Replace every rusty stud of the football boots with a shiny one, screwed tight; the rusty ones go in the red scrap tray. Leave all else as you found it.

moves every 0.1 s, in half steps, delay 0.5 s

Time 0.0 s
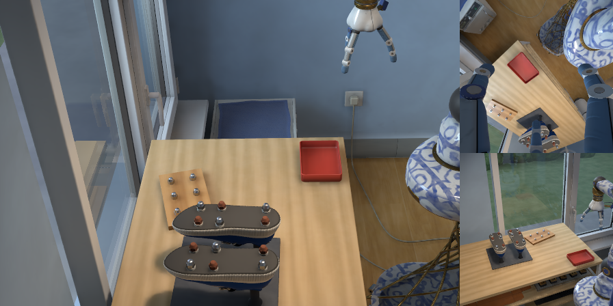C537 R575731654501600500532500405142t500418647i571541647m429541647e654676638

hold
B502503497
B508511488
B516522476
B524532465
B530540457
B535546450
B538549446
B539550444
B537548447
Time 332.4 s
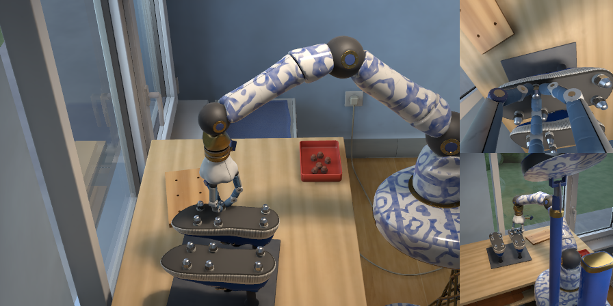C537 R477779566500600500555500416012t500486646i512507645m487508645e552695589

R500498500500618500500
R500498500500618500500
R498498501500620500500
R501498502500618500500
R501498502500618500500
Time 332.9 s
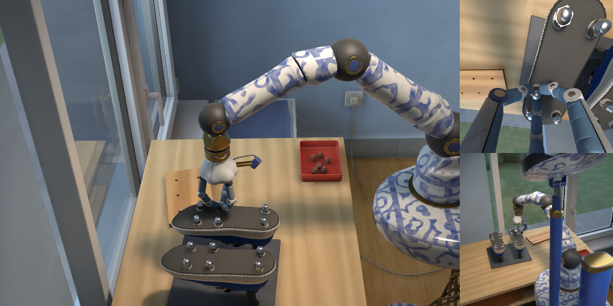C537 R477779565500600500441500419012t500486646i512507645m487508645e553693581

R501498502500618500500
R501498502500618500500
R501498502500618500500e503500483
R501498502500618500500
R501498502500620500500
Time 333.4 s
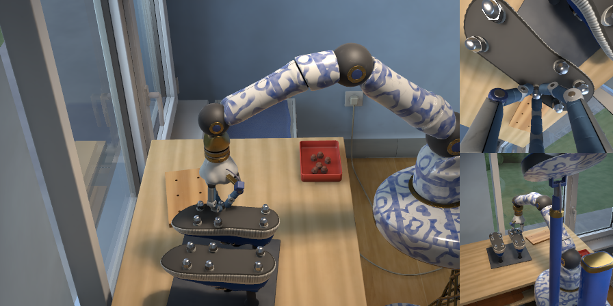C537 R477779565500600500400500504012t500486646i512507645m487508645e554692575

R503498501500618500500t500509495i488494493m510493494
R503498501500618500500t500503498i496498498m503498498
R503498501500618500500t500499500i501500500m499500500
R502498499500618500500t500499500i501501500m499501500
R500498500500602500500t500499500i501502500m498501500
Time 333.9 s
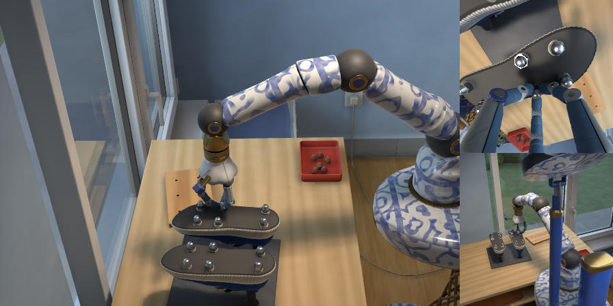C537 R477779565500600500458500591012t500486646i512506645m488508645e554693570

R500498500500522500500t500498500i501502500m498501500
R500496500503432501500t500495500i504504500m495502500
R501494502501386502500t500494500i505504500m495502501
R500494500500378500500t500496500i504503500
R500496500500380500500
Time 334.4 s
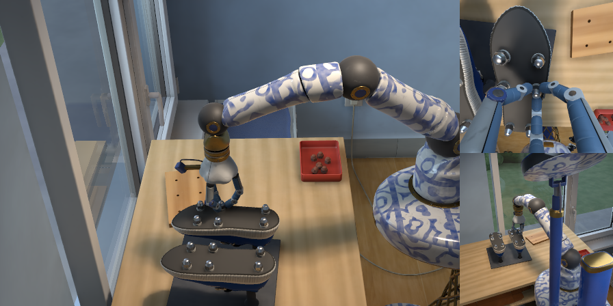C537 R477779566500600499561500579016t500484646i515506646m486509645e555694563

R500498500500380500500
R500498500500380500500
R500498500500380500500
R500500500500378500500
R501500502500378500500
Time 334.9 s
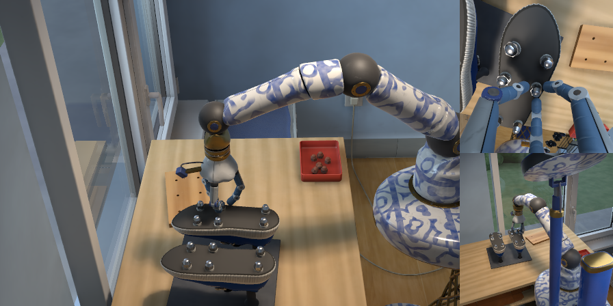C537 R477778565500600500507500600028t500478646i519511646m481511646e555692568

R501500502500380500500
R500500500500380500500
R500500500500380500500
R500500500500380500500
R501500502500380500500
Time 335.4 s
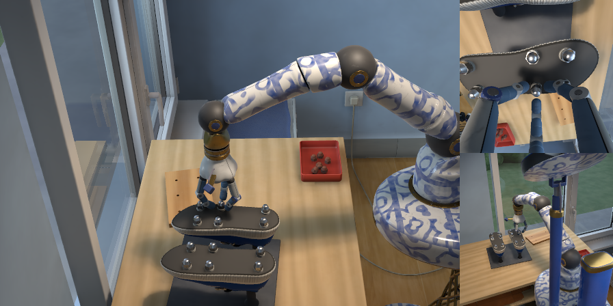C537 R477778565500600500413500550029t500478646i520511646m481511646e554692574

R500498500500380500500
R500498500500380500500
R500500500501380502500
R501500502501380502500
R503502501500378500500
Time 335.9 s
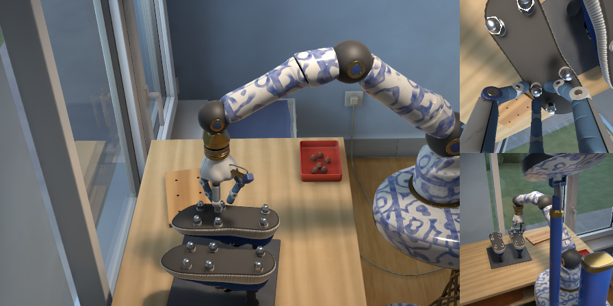C537 R477778565500600500412500453029t500478646i520511646m481511646e554692580

R500504500500380500500
R500506500500378500500t500502500i499499500m502499500
R500504500500380500500t500504500i497498500m504498500
R500502500500388500500t500504500
R500500500500428500500t500504500i497498500m504498500
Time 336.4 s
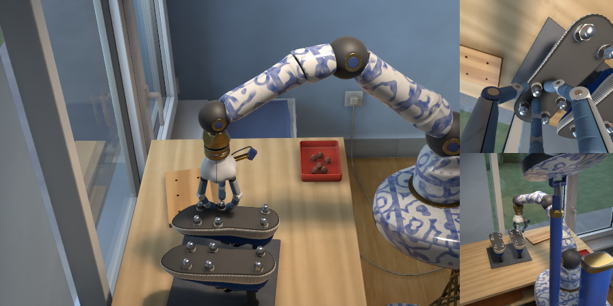C537 R477778566500600500514500401029t500478646i520511646m481511646e552694587

Rt500504500i497498500m504498500
Rt500504500i497498500m503498500
R500500500500500500500t500499500i496498500
Rt500502499i498499499m503498498
Rt500508496i492496495m510494494
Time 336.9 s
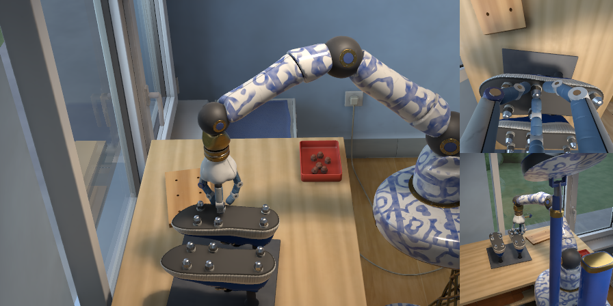C537 R477779566501600500590500457023t500481646i518510646m483510646e551696592

R501500502500508500500t500511495i490494494m513492493
R501500502500550500500m512493494
R500500500500594500500
R500500500500616500500t500510496i490494495m513492493
R500498500500620500500t500511494i488493493m515491491
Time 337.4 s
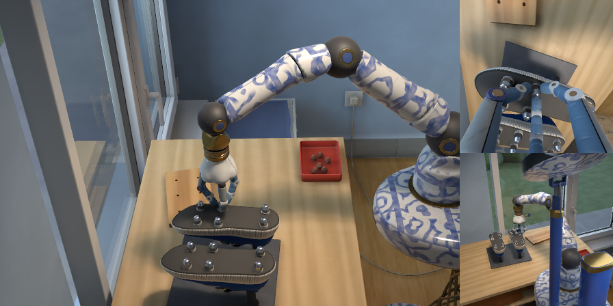C537 R477779565501600500595499468017t500483647i514508646m486508647e550697593

R500498500500622500500t500512494i486492492m516490490
R500500500500620500500
R500498500500622500500
R500498500499620498500
R500500500499622498500
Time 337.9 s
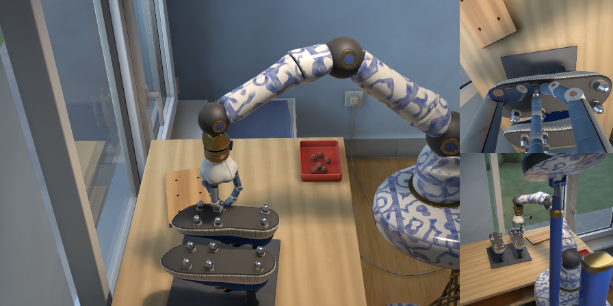C537 R477779565500600500563500422014t500485646i513507645m487508646e551695590

R500500500500622500500
R500498500500620500500
R500498500500620500500
R500500500500620500500
R500500500500620500500
